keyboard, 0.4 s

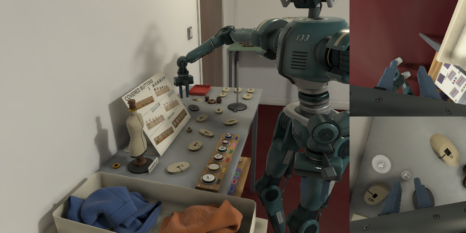R 13 604 1672, 0 100 0, 95 1 30, 26. L 347 559 655, 1 100 0, -92 1 38, 40. Base. Camera 661, -3 40 91, 100 8 0

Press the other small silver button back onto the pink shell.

R> a3 f12 w1
